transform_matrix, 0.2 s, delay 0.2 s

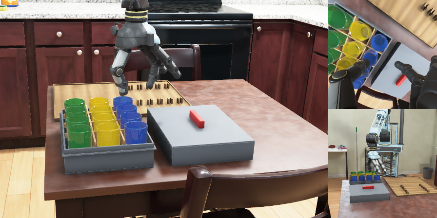R 813 35 915, 2 4 -100, 63 78 4, 68, tips 0 -47 176, 30 124 157, 0 45 178, -30 124 157. Camera 1056 -1082 1247, -14 93 -33, 99 16 3
matrix: -0.780 0.625 0.018 0.813 0.626 0.779 0.038 0.035 0.010 0.041 -0.999 0.915; gripper: 0.068; thumb: 0.000 -0.047 0.176; index: 0.030 0.124 0.157; middle: 0.000 0.045 0.178; ring: -0.030 0.124 0.157

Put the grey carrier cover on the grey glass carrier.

matrix: -0.572 0.819 0.041 0.915 0.821 0.571 0.028 0.037 0.000 0.050 -0.999 0.912; gripper: 0.069; index: 0.030 0.125 0.157
